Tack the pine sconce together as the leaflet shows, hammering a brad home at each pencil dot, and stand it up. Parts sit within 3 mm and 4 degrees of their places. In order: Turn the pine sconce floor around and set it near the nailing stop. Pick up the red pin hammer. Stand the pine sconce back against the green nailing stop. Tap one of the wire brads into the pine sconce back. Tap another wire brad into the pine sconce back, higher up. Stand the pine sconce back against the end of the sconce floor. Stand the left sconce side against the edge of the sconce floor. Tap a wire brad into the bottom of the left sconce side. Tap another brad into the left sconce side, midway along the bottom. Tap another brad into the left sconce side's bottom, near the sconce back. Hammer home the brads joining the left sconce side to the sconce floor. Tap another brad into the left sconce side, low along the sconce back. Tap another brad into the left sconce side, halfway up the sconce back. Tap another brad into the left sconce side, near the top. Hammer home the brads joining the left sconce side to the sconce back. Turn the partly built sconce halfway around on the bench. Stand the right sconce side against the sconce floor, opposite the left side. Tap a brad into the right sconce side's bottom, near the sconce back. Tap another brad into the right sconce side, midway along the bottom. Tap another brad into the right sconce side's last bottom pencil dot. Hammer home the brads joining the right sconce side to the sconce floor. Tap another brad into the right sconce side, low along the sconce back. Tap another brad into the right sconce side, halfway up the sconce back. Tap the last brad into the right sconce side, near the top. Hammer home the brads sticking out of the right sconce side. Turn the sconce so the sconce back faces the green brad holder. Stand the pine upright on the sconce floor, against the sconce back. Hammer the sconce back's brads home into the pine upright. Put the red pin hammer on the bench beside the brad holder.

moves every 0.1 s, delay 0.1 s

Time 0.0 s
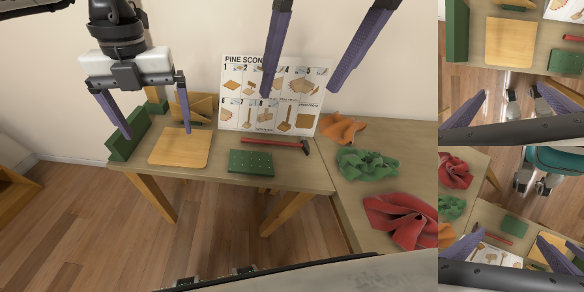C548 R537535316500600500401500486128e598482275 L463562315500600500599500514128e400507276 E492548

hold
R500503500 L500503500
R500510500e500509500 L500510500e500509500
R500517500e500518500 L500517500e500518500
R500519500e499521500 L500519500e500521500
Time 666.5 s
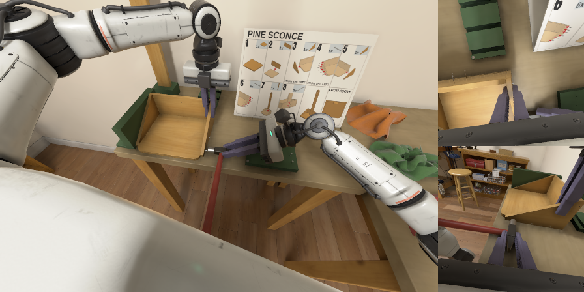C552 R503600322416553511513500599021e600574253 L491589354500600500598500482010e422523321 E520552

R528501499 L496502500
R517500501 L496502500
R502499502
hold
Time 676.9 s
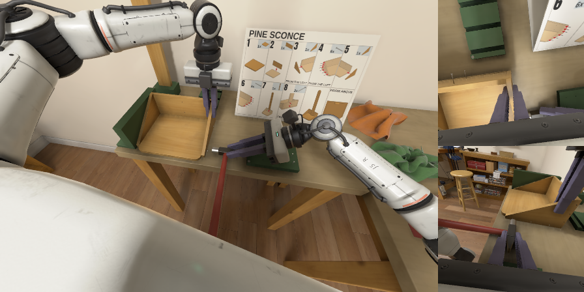C552 R509600321415551511512500599021e603574250 L492589353501600500598499482010e423523321 E520552

hold
R500499501
hold
hold
R464500501
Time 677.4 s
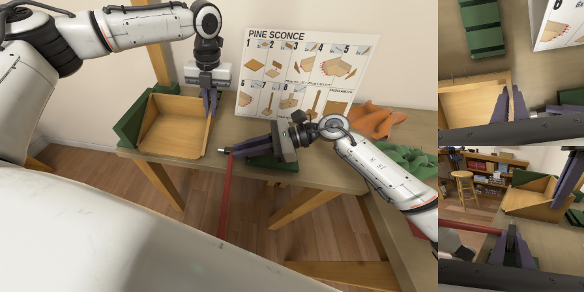C552 R512600322415551510512500599020e604574249 L492589353501600500598499482010e423523321 E520552

R440500501500499500500
R482499498
R497501500499500500500 L499500500500500500500
hold
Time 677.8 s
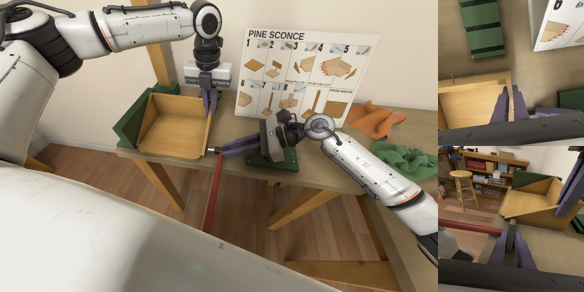C552 R503600322415551510512500599021e601575252 L492589353501600500598499482010e423523321 E520552

hold
hold
hold
R516500499499500501500 L497501500
R531500498499499501500 L497501500500500501500
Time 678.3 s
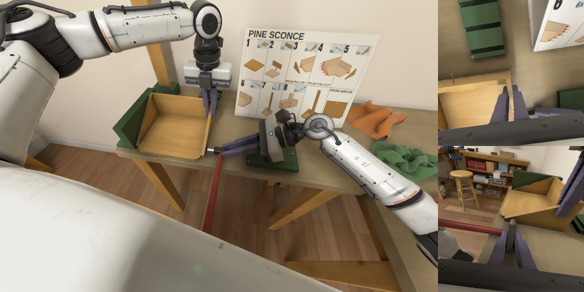C552 R503600322415551510512500599020e601574252 L492589353501600500598499482010e423523321 E520552

R524499499
R507499499 L496501500
hold
hold
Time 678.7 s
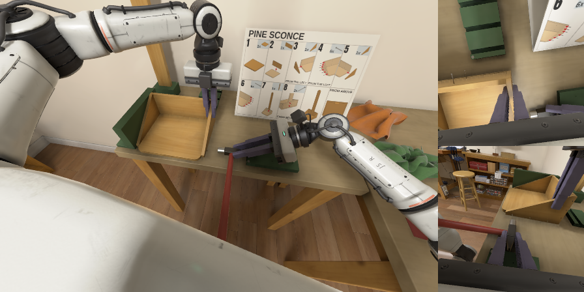C552 R512600321414551509511501599020e604574249 L492589353501600500598499482010e423523321 E520552

R464499502500501501500
R439499502
R482499498499501500500
R524499496
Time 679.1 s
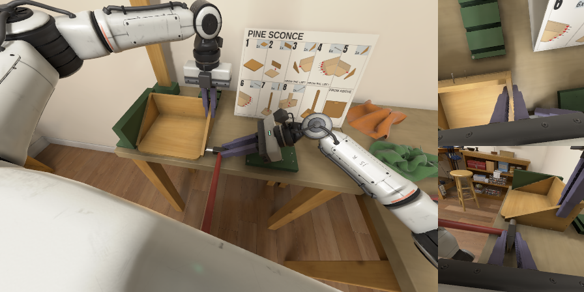C552 R501600322415552510512500599021e599575253 L491589353500600500598500482010e422523321 E520552

R532501499 L496501501
R520499501 L497501501
R505499502 L496501501
R501499501
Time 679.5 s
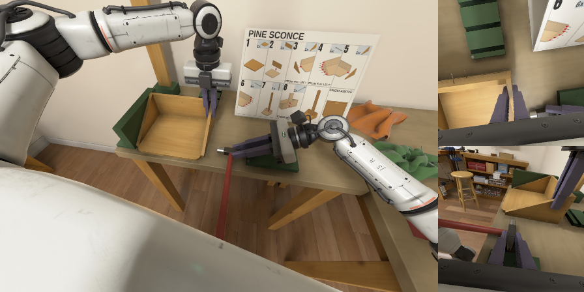C552 R511600322414550511512500599020e604574249 L492589353501600500598499482010e423523321 E520552

hold
hold
R463500501499499500500
R439499501
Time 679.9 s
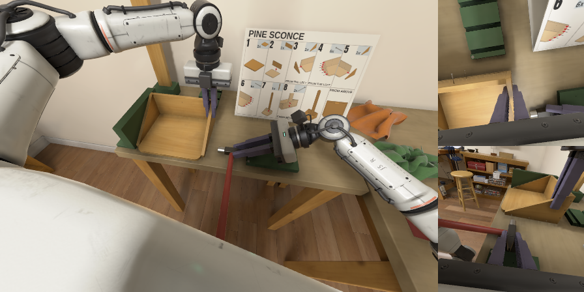C552 R510600322415551511513500599020e604574249 L492589353501600500598499482010e423523321 E520552

R482499498499499500500
R524499496
R532501498
R521499501
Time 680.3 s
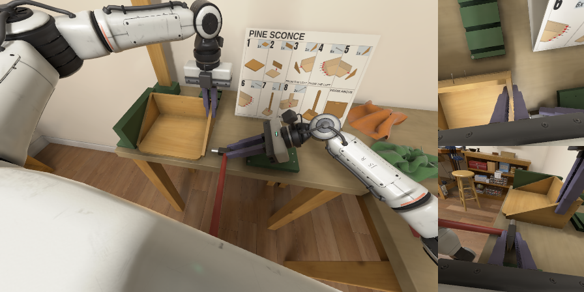C552 R509600321415551510511500599021e603574251 L492589353501600500598499482010e423523321 E520552

hold
R501499501
hold
hold
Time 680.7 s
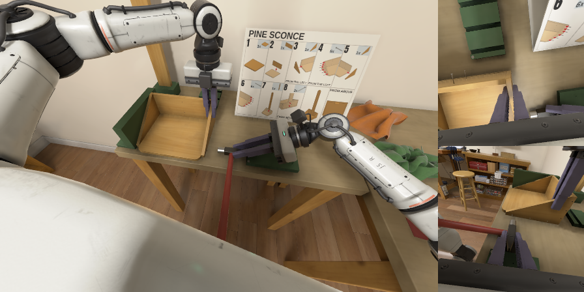C552 R512600321414551509511500599020e604574249 L492589353501600500598499482010e423523321 E520552

R464500502499501501500
R440500502499502501500
R481499498
R498501500499500501500 L499500500500500500500
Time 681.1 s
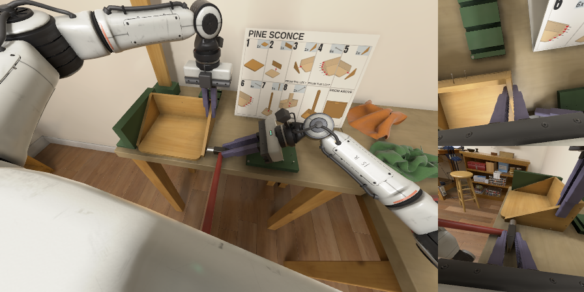C552 R503600322415551510512500599021e601574253 L492589353501600500598499482010e423523321 E520552

hold
hold
hold
hold
R516499499500501500500 L497501500
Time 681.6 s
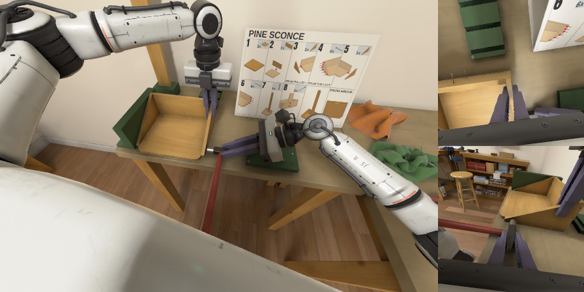C552 R502600322414551510512501599020e600575253 L492589353501600500598500482010e423523321 E520552

R532498499
R525498499
R508499500 L496501501
L497501501500500501500
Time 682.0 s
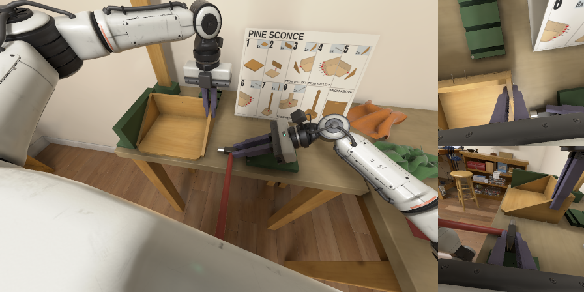C552 R511600322415551511513500599020e604574249 L492589353501600500598499482010e423523321 E520552

hold
hold
R464500501
R439500501
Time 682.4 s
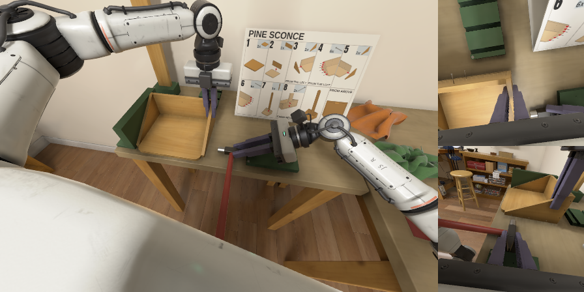C552 R510600322415551511513500599020e604574249 L492589353500600500598500482010e423523321 E520552

R481499498
R498501500499500501500 L499500500500500500500
hold
hold
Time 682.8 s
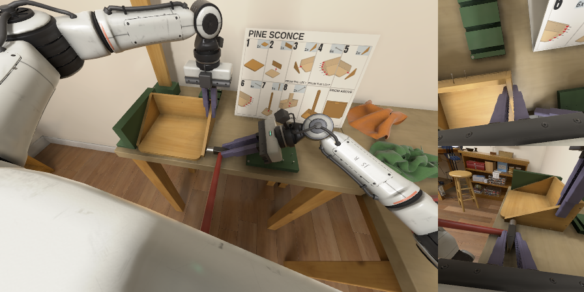C552 R502600322415552511513501599021e601575252 L492589353500600500598500482010e423523321 E520552

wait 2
R517500499 L497501500
R532499499500500501500
R525499500
R508499500
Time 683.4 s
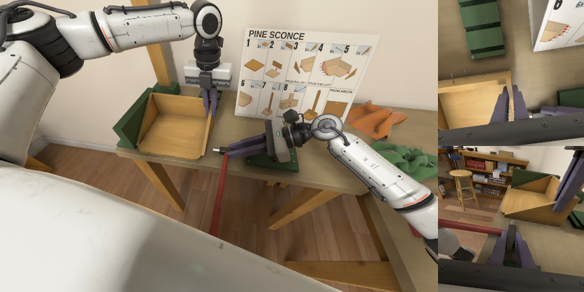C552 R510600322415551511513500599020e604574250 L492589353501600500598499482010e423523321 E520552

hold
hold
R464500501
R439500501
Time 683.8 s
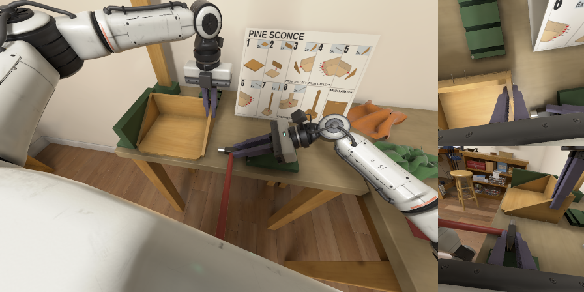C552 R512600322415551511513500599020e605574249 L492589353501600500598499482010e423523321 E520552

R481499498
R524499496 L498501500
R533501499
R522499501
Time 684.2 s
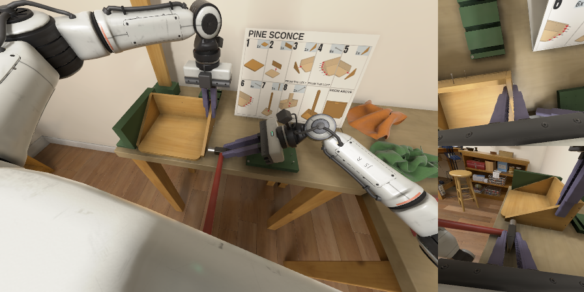C552 R506600321415552511513500599020e603574250 L492589353501600500598499482010e423523321 E520552

R506499502
hold
hold
R465500501499499501500
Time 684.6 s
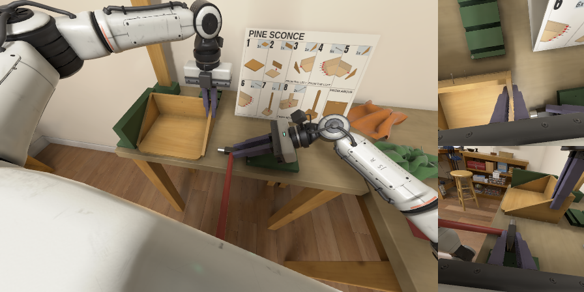C552 R512600322415551511513500599020e605574249 L492589353501600500598499482010e423523321 E520552

R440500501499498501500
R481499498
R498501500499500501500 L499500500500500500500
hold
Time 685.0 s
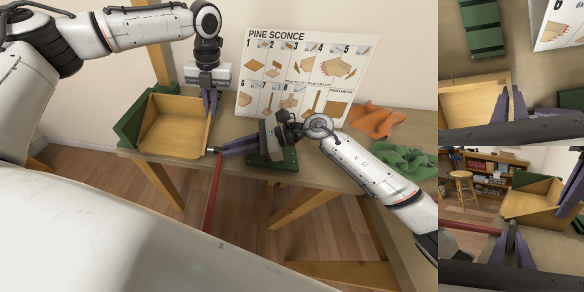C552 R502600322415551510512500599021e600575253 L492589353501600500598499482010e423523321 E520552

hold
hold
hold
R517499499 L498501500
R533498498500500500500 L497501500500500501500
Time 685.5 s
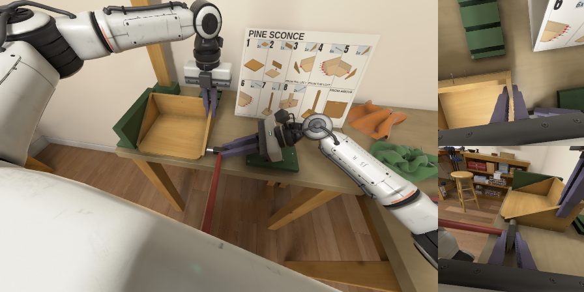C552 R503600322414551509511501599020e600575253 L492589353501600500598499482010e423523321 E520552

R526498498
R508499499
hold
hold
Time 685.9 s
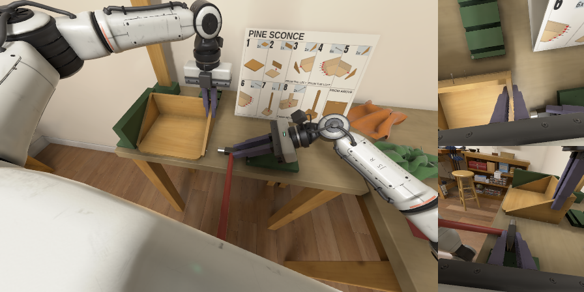C552 R512600322415551510511500599020e604574249 L492589353501600500598499482010e423523321 E520552

R484500500499500501500
R469501501
R471501501499499501500
R482500501500499502500
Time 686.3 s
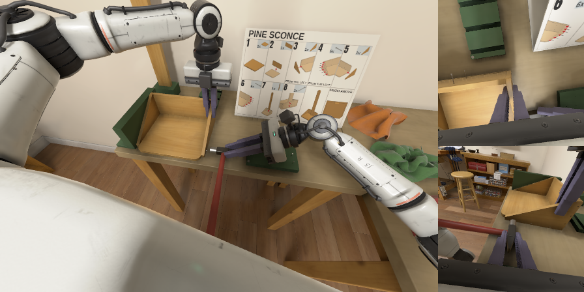C552 R503600322414550510511500599020e601575251 L492589353501600500598499482010e423523321 E520552

R487500501500500503500
R482499501500500504500
R477499501500500504500
R473499500500501505500
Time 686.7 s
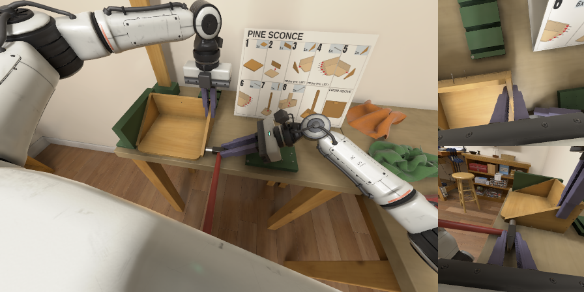C552 R501600323413549509510500599020e598576253 L491589354500600500598500482010e422523321 E520552

R471498500 L497501500
hold
R471498501
hold
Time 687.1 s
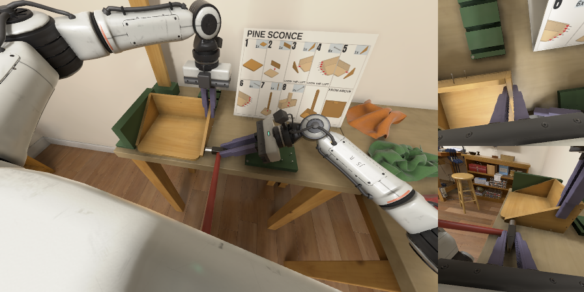C552 R501600323413549509511500599020e598576253 L491589354500600500598500482010e422523321 E520552

hold
hold
R471499500 L497501500
hold
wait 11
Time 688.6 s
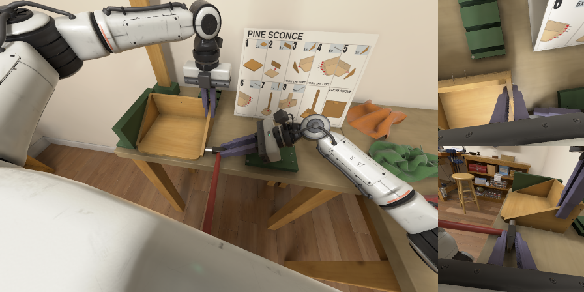C552 R501600323413549509511500599020e598576253 L491589354500600500598500481010e422523321 E520552

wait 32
R474499500
R485499500500500502500
R499499499499500499500
R518495497499500499500
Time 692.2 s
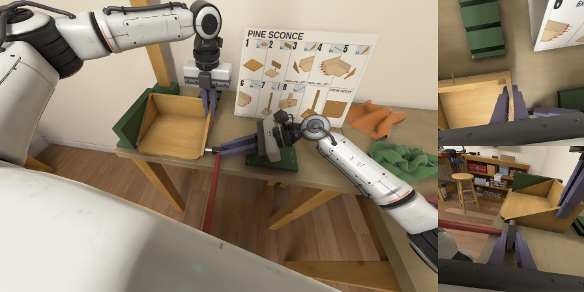C552 R501600322413549509511500599020e598576253 L491589353500600500598500482010e422523321 E520552

R533492496499500499500
R528493497 L496501500
L497501500
hold
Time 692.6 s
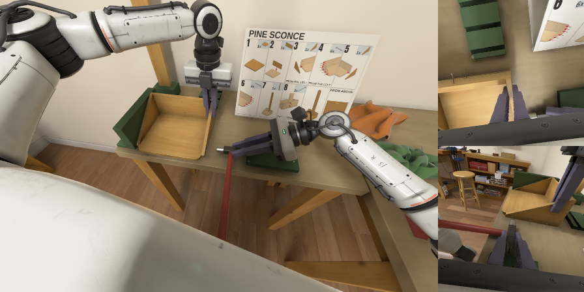C552 R511598321414551509511500599020e604573249 L492589353500600500598500481010e423523321 E520552

L497501500
L497501500500500500522
hold
R499500500 L498500500
hold
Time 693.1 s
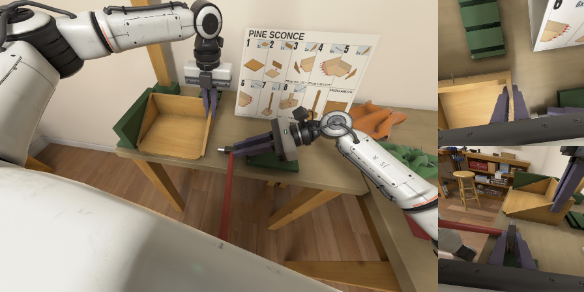C552 R512598321415551509511500599020e605573249 L492589353500600500598500482010e423523321 E520552

L500499501500500500500
hold
L501500500
hold
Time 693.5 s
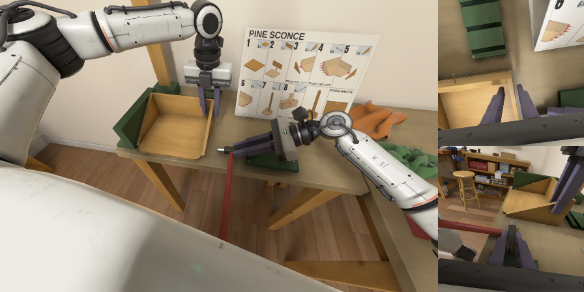C552 R511598321415551509511500599020e605573249 L492589353500600500598500482032e424523321 E520552

hold
hold
R504487499499500501500 L500481500
R511476499 L501463498500502500500
R524472498 L507464489500511500500
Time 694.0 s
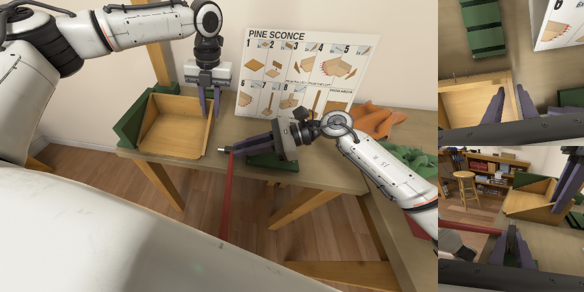C552 R512596321414551509511500599020e605573249 L492586353500600500598500482032e424522321 E520552

R537475497 L512476479500521500496
R546479497 L519486469500532500500e509491500
R549483497 L524493461500541500493e513493501
R553485497 L526497458500544501500e516497502
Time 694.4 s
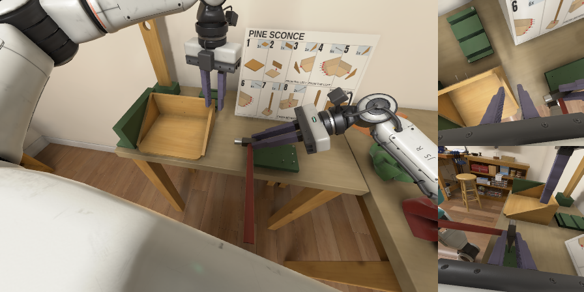C552 R527585320414551509511500599020e612567246 L497574345500600500588500452032e426517320 E520552

R556486498 L526497458500544500500e518498502
R557486498 L526497458499544500500
R556487498 L526496458499544500495
R557487498 L526497458499544500500
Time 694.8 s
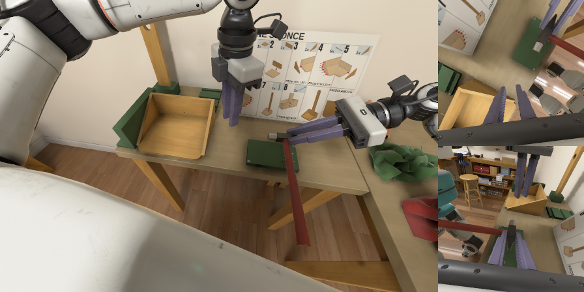C552 R551578319414550509510500599020e618561240 L508572326500600501538501407025e434516321 E520552

R553488498 L524498460500541500500
R532493499 L514498476500525500500
R510498500 L504499492499508500500
hold
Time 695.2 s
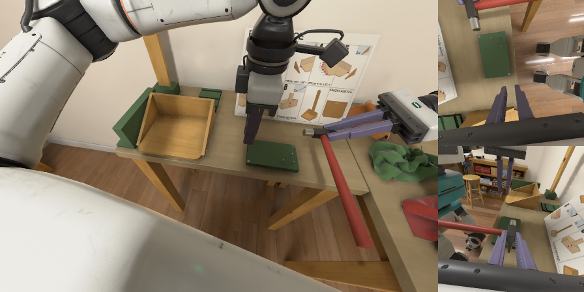C552 R572574318414550509510500599020e620556240 L518571311500600501483501402020e444516322 E520552

R499500500
B501500500
B510500500
R500500500499500501500 L500500501 B524500500
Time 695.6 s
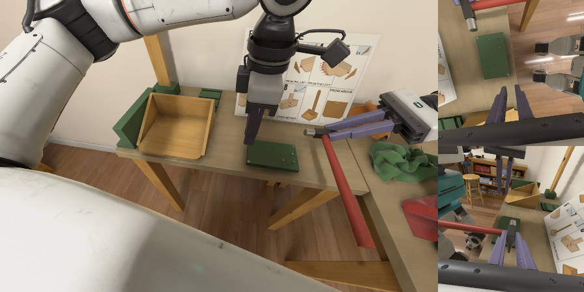C552 R572574318414551509511500599020e620556239 L518571310500600500482500402020e445516322 E520552

L501501503500500500500e499496499 B536500500
B539500500
B532500500
R499498499 B516500500
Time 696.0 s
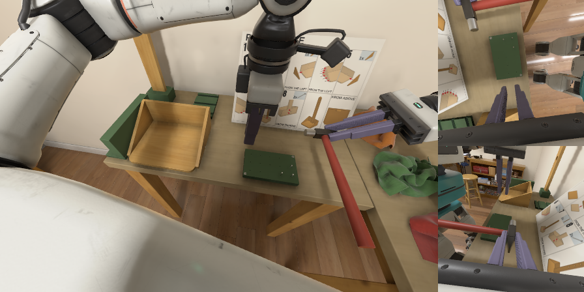C552 R572574318414550509511501599020e620556239 L518571310500600500482500402020e444515321 E520552

hold
hold
hold
hold
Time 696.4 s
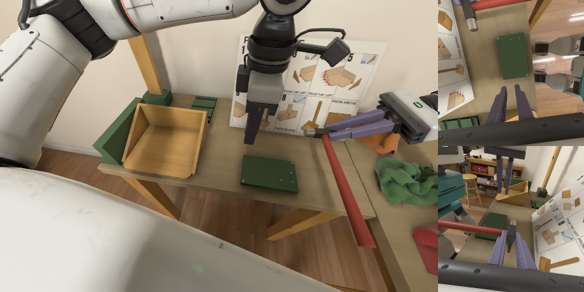C552 R572574318414550509511500599020e620556240 L518571311500600500482500402020e445515322 E520552

hold
hold
L483501516500484500520
L466502533500468500540
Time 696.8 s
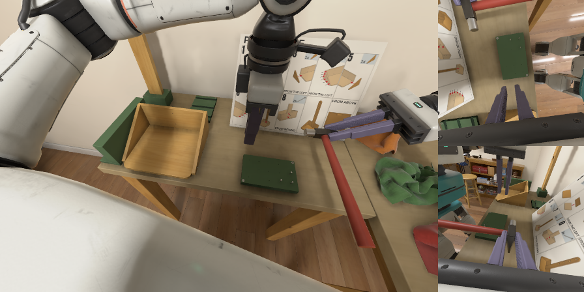C552 R572574318414550509511500599020e620556239 L518571311500600500482500402020e444515321 E520552

L459502539499462500500
L460502538499462501540
L461501538499463501535e467499494
L461501539500463501536
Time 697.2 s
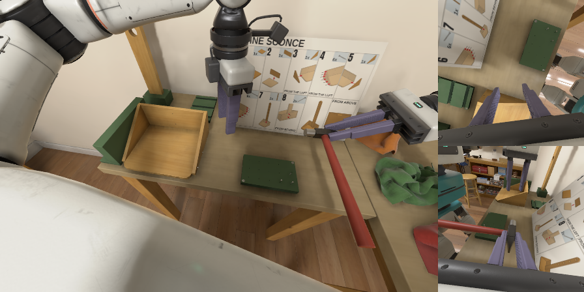C552 R572574318414550509511500599020e620556239 L502572326500600499535499406064e428517321 E520552

L461501538500463501500
L461501538500463501520
L461502538500463501500
L462503536500465501508
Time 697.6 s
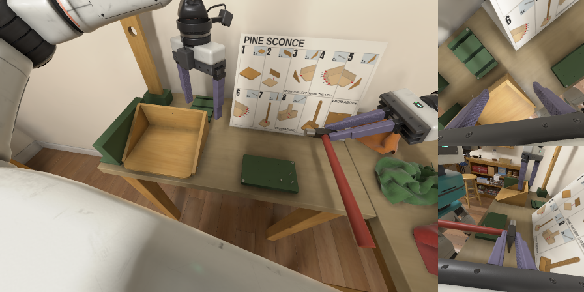C552 R572574318414550509511500599020e620556239 L485572343500600498581499441120e416518318 E520552

L471509528500473501500
L481514518500482501500e492503497
L491511508501491501500
hold
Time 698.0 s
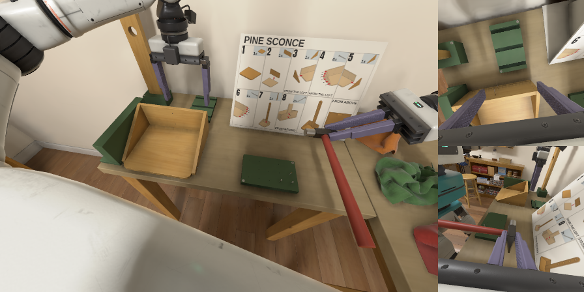C552 R572574318414550509511500599020e620556239 L471576356500600497598500480128e410520316 E520552

hold
hold
hold
hold
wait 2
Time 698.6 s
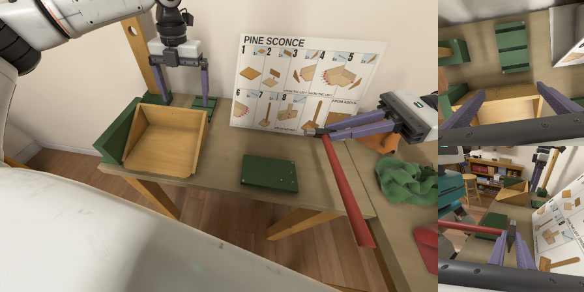C552 R572574318414550509511500599020e620556239 L471577356499600498598500482128e410520316 E520552

L500500499
hold
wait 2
L500521500
L500542499
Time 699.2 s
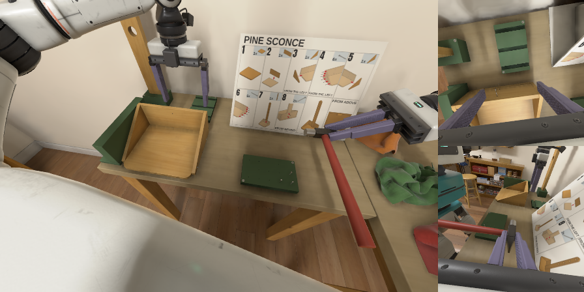C552 R572574318414550509511500599020e620556239 L471577356499600498598500482128e409520316 E520552

L499548499
L500542500500500499500
L500533498
L499524496e497505499
